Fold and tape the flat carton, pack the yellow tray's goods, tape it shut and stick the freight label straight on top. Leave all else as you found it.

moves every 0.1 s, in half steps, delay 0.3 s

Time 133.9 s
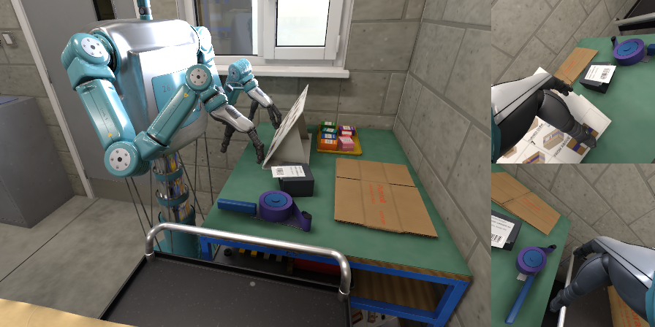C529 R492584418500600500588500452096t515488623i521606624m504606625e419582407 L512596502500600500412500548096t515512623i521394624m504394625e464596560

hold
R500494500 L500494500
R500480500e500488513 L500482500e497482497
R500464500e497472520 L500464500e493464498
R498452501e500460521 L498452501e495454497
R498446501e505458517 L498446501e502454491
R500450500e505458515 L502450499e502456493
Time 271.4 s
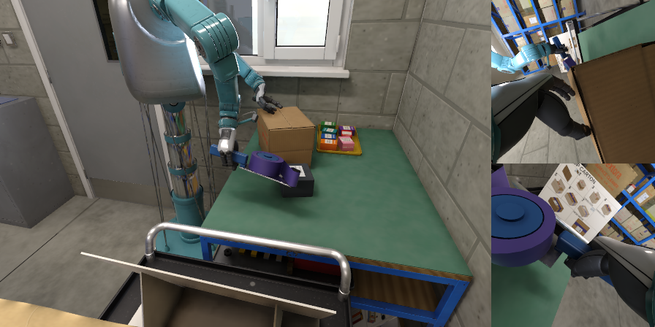C529 R482616450507600498472500404000t534569603i519534593m506536568e479513433 L530595544577546456546507588071t514496624i521409625m504410625e459532623

hold
hold
Lt509500501i503501501
hold
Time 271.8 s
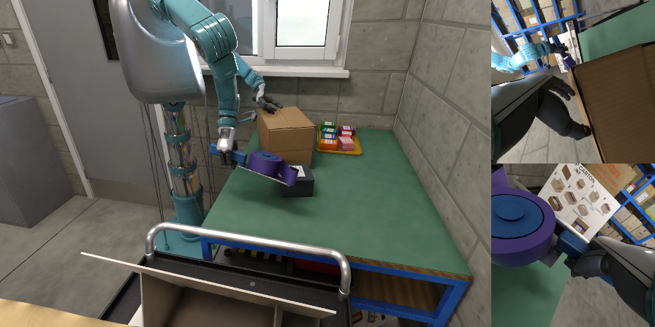C529 R481616452507600498472500404000t534569603i519534593m506536568e478513435 L530595544577546456546507588071t514496624i521410625m504410625e459533623

hold
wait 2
R506492509503502495500 L502502500500500500500t510499500
R512484518508506490500
R521474533515510485500 Li502500500
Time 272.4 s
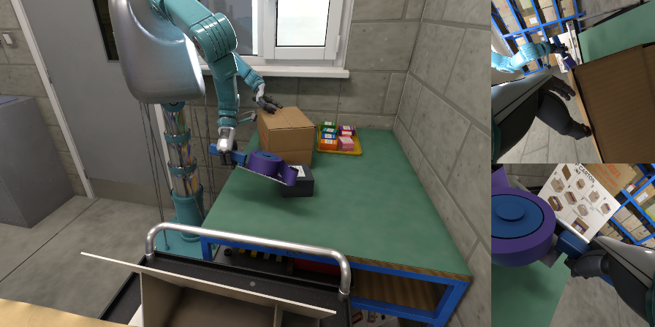C529 R481616452507600498472500404000t534569603i519534593m506536568e478513435 L530595544577546456546507588071t514496625i521411626m504410625e459533623

R527466544522514479500 Lt507498500
R533462553526516476500 Li500501500
R533460555528516476500 Lt506498500
R534458556528516476500
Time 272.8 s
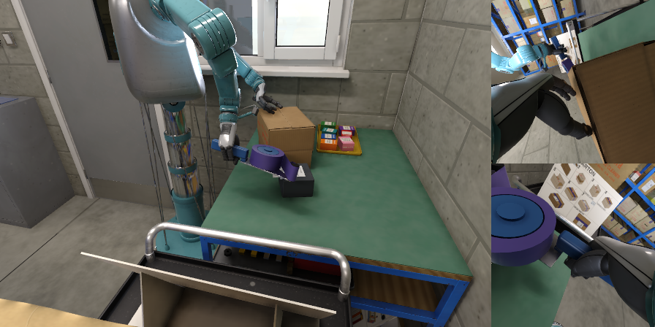C529 R485612457513599506467510406000t534569603i519534593m506536568e477511433 L530594544577546456547507588071t516497624i523411626m504410625e459532623

R534458556528518476500 Li500501500
R534460556528518476500
R534460556528516476500 Lt505498501
R534460556528516476500
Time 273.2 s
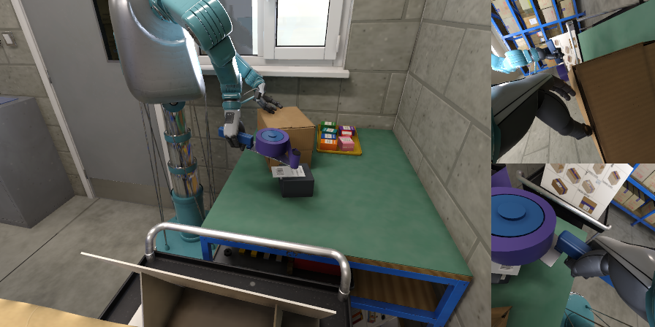C529 R492604469530593523459534415000t534569603i519534593m506536567e475505431 L530594544577546456547507588071t516496624i522410626m504410625e459532623

R531462555528516478500
R534462556528516478500 Lt505497500
R533462555526518478500 Lt504497500
R535462550526518478500
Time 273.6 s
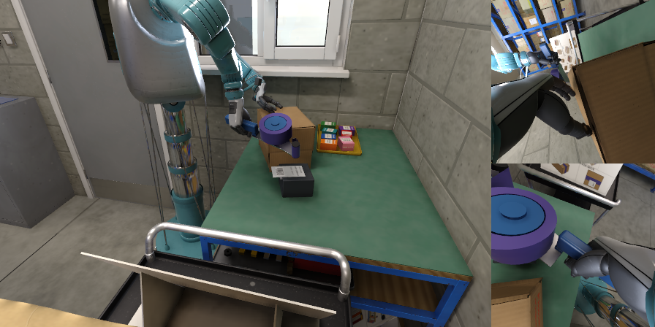C529 R500595482548580536457557431000t534570603i519534593m506536567e474501429 L530594544577546456547507588071t516496625i521411625m504410625e459532623

R534464546528518478500
R534466538529518480500 Lt504497500
R535468530527518484500
R535468520528518486500 Lt503497500
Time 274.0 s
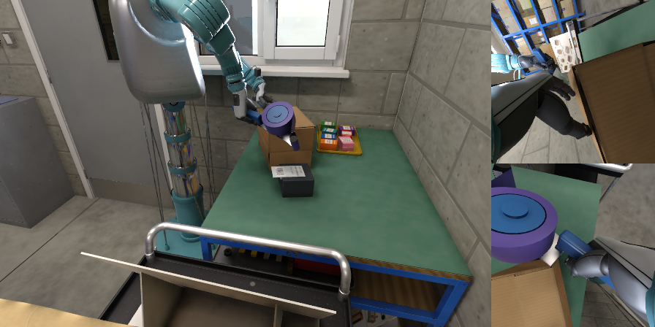C529 R507587494563564544458576450000t534570603i519534593m506536567e474500429 L530594544577546456546507588071t516496625i521410625m504410625e459532623

R535470513528520486500 Li501502500
R536472507530520488500
R535472503531520490500
R537472501529520492500
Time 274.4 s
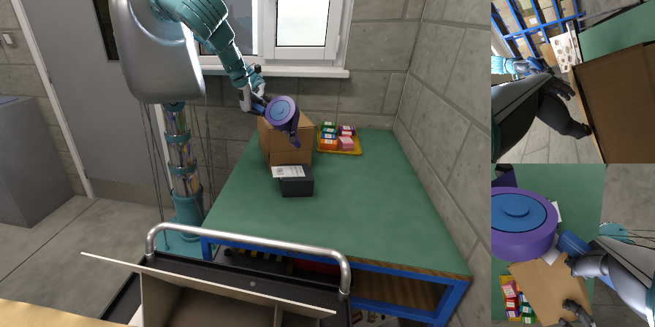C529 R515579500576546546462589475000t534570602i520534593m507536567e473499428 L530594544577546456547507588071t515496624i521410625m504410625e459532623

R537472501529520492500
R537472501531520492500
R535472499531520492500
R536472499529520490500
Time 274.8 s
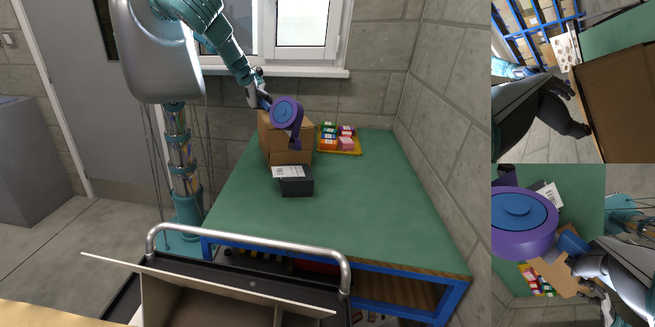C529 R523573500585530543466594502000t534570602i520534593m507535567e471495427 L530594544577546456547507588070t515496624i521410625m504410625e459532623

R537472501529520490500 Lt503498500i502502500
R537472501529520492500
R537472501531520492500 Li502503501
R538472498531520492500
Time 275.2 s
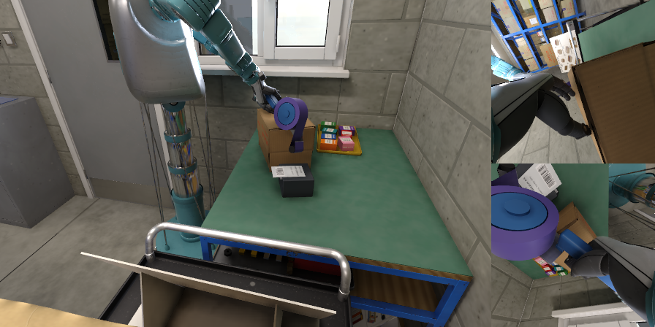C529 R531566500592515535474592529000t534570602i520534593m507535567e469493426 L530594544577546456547507588070t515495624i521410625m504410625e459532623

R538472496531520494500
R541472490530518496500 Lt503498500
R540476486528516496500
R524486489518510498500
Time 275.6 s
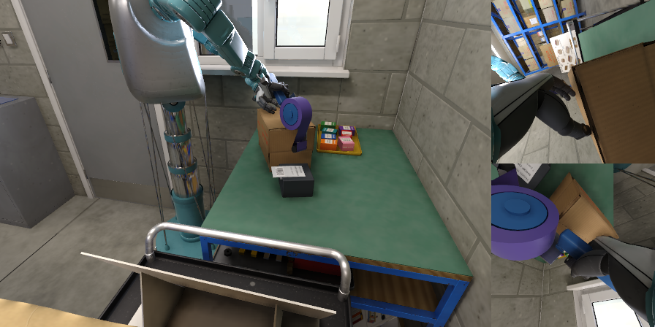C529 R539560500597503524484583554000t534570602i520534593m507535567e470494426 L530594544577546456547507588070t515496624i521411626m504410625e459532623

R509494496
Li501502500
R500500498496500501500
hold
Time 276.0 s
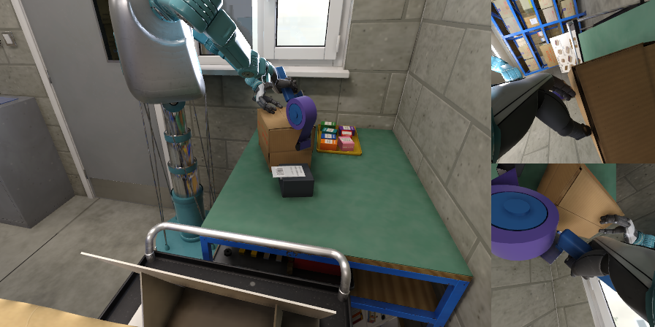C529 R545556498599498514491572569000t534570602i520534593m507535567e470494427 L530594544577546456547507588070t515496624i521411626m504410625e459532623

hold
R500500498496500503500 Li501502500
Lt503498501
R513494491504504501500
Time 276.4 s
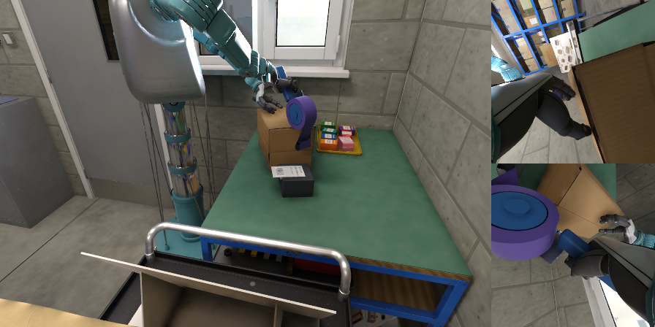C529 R545556498599499514491572569000t534570602i520534593m507535567e470494427 L530594544577546456547507588070t515496624i521411626m504410625e459532623

R532484477519510502500
R548478464529512504500
R552478455534512505500
R553480451534512507500
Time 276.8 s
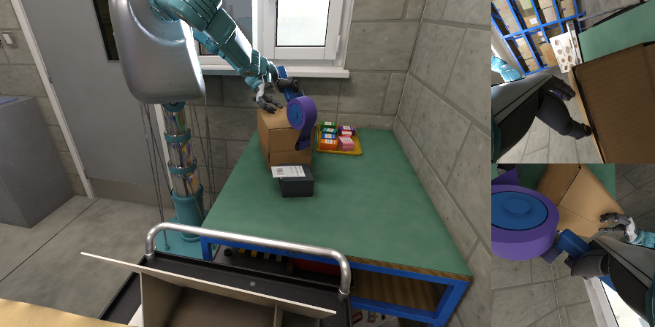C529 R547555497599499512492570571000t534570602i520534593m507535567e470494427 L530594544577546456546507588070t515496625i521411625m504410625e459532623

R553480447534512507500
R548484443536512509500
R542488443536510509500
R533496442537510511500 Li501501500
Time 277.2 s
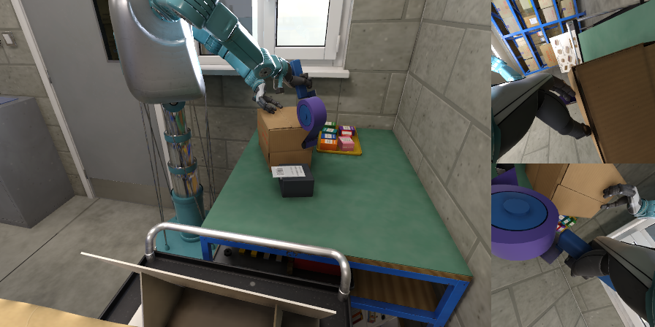C529 R558551487600501503496549587000t534570602i520534593m507535567e469492426 L530594544577546456546507588070t515496625i521411625m504410625e459532623

R521504443535510511500
R507510445535508511500
R497516445537508513500
R491520445537510513500 Lt504498500
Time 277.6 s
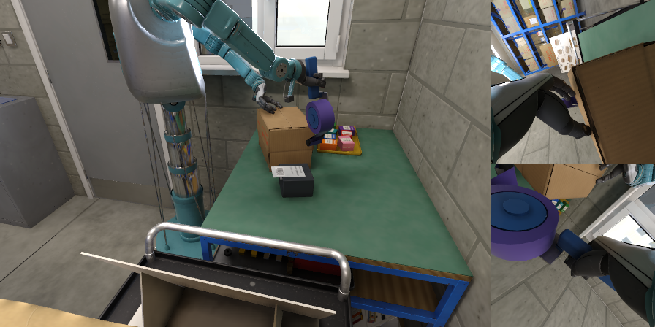C529 R566549475600508497501524597000t534570602i519534593m507535567e469492426 L530594544577546456546507588070t515496625i521411625m504410625e459532623

R489524443535510513500
R485526444535508513500
R483528444537508513500
R483528444537508513500 Li501502500
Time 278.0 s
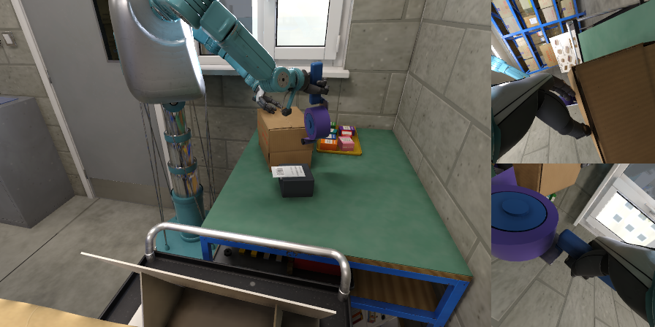C529 R565553463598517494506498600000t534570602i519534593m507535567e468492426 L530595544577546456546507588070t515495625i521411625m504410625e459532623

R485526446535508513500
R487522454529506511500
R489514467520504508500
R494510483513504505500
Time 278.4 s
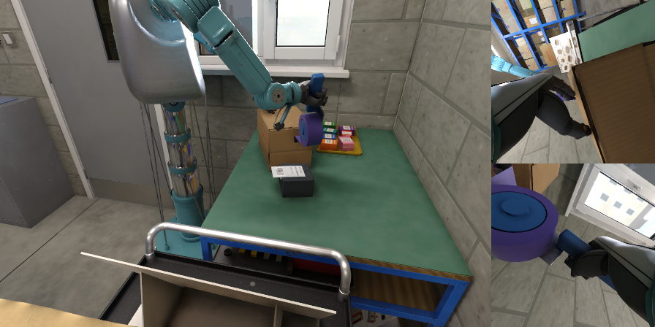C529 R561559451596527495512472595000t534570602i519534593m507535567e469494426 L530595544577546456546507588070t515495624i521411625m504410625e459532623

hold
R500500498 Lt503499499
hold
R500498500503500504500
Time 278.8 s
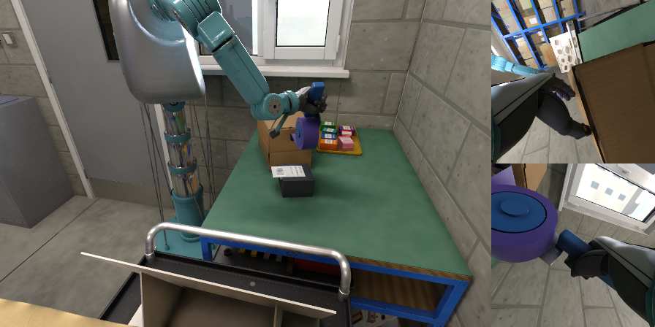C529 R560563445595532497517461590000t534570602i519534593m507535567e470497427 L530595544577546456546507588070t515495624i521411625m504410625e459532623

Lt504499500
hold
Lt504499501
hold
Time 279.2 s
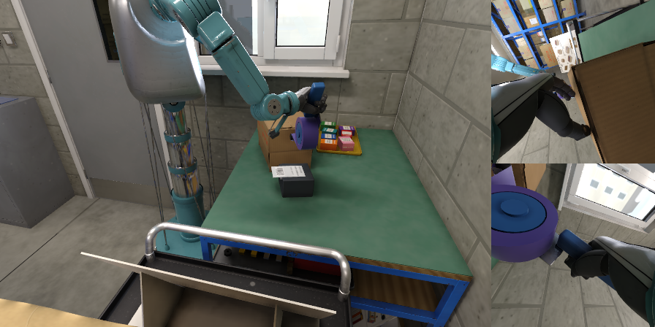C529 R559563445594533497517460590000t534570602i519534593m507535567e470497427 L530595544577546456547507588070t514495623i521411625m504410625e459532623

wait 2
R500498500502500502500 Li501502501
Lt505499501
hold
R500500500 L502504502
hold
R498504509496498501500 L502508502t504500500
R497506517492496500500 L502510502500498502500i502501500
R495510527490494500500 L502512500
